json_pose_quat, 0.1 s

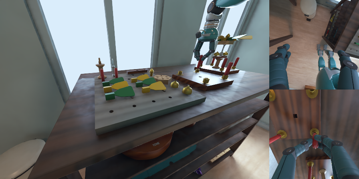R 410 -702 115, 1 -1 -100, 97 -23 1, 4, tips 0 -12 145, 12 8 146, -12 11 146. L 473 243 299, 0 0 -100, 0 -100 0, 126, tips 0 75 145, 12 -74 147, -12 -74 147. Base. Head -35 25. Camera 175 -53 171, 74 -52 -42, -57 -82 0
{"right": {"position": [0.410, -0.702, 0.115], "rotation": [0.004, 0.783, 0.622, 0.001], "gripper": 0.004, "thumb": [0.000, -0.012, 0.145], "index": [0.012, 0.008, 0.146], "middle": [-0.012, 0.011, 0.146]}, "left": {"position": [0.473, 0.243, 0.299], "rotation": [0.000, 1.000, 0.000, -0.002], "gripper": 0.126, "thumb": [0.000, 0.075, 0.145], "index": [0.012, -0.074, 0.147], "middle": [-0.012, -0.074, 0.147]}, "base": [0.000, 0.000, 0.000], "head": [-0.611, 0.437]}

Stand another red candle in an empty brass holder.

{"right": {"position": [0.410, -0.702, 0.109], "rotation": [0.008, 0.783, 0.622, 0.004], "gripper": 0.000, "thumb": [0.000, -0.003, 0.141], "index": [0.012, 0.001, 0.143], "middle": [-0.012, 0.005, 0.144]}, "left": {"position": [0.472, 0.243, 0.299]}, "head": [-0.609, 0.437]}
